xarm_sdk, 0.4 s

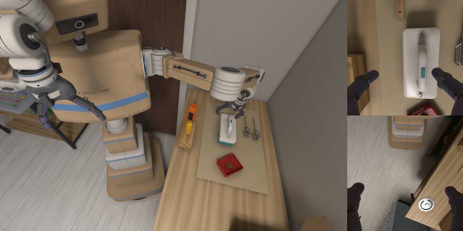R 284 -12 471, 0 0 -100, 0 100 0, 126, tips 0 -74 146, 0 74 147. L 133 620 161, -17 -2 -98, 39 91 -9, 85, tips 0 51 146, 0 -51 147. Base. Camera 600 197 838, -60 15 -78, 21 98 3
right.set_servo_cartesian([284.2, -11.6, 471.2, -180.0, 0.2, -179.9])
right.set_gripper_position(850)
right.move_thumb(0.0, -74.4, 146.1)
right.move_index(0.0, 73.6, 146.7)
left.set_servo_cartesian([133.2, 620.2, 161.5, -174.9, -8.6, 155.9])
left.set_gripper_position(576)
left.move_thumb(0.0, 51.1, 146.0)
left.move_index(0.0, -50.9, 146.9)
base.move(0.0, 0.0, 0.0)

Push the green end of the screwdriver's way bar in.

right.set_servo_cartesian([283.4, -10.7, 471.5, -179.9, 0.2, -179.9])
left.set_servo_cartesian([91.8, 577.7, 167.5, -164.3, 22.7, 161.6])
left.set_gripper_position(579)
left.move_thumb(0.0, 51.3, 146.0)
left.move_index(0.0, -51.4, 146.5)
